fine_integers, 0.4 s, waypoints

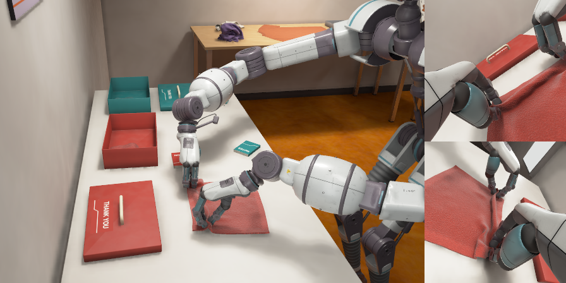R 828 -67 28, -1 -1 -100, 36 93 -1, 0, tips 24 50 152, 29 71 154, 6 67 153. L 839 145 29, 23 -5 -97, -95 18 -24, 1, tips 20 -51 152, 30 -72 154, 6 -72 154. Base. Camera 1150 1022 789, -30 -83 -47, -94 33 2
82802,-6720,2770,-5674,-30834,169,0,2390,4991,15151,2948,7082,15430,570,6705,15272,83881,14453,2919,-18956,22966,-2811,94,2047,-5050,15151,3028,-7168,15440,565,-7201,15429,0,0,0

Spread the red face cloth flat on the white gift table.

83875,-6995,2646,-5446,-30883,171,0,2241,5291,15051,2948,6582,15280,621,6904,15321,85156,14241,2869,-19250,23325,-2104,0,2198,-5492,15004,2928,-6562,15239,565,-6896,15275,-8,4,-3
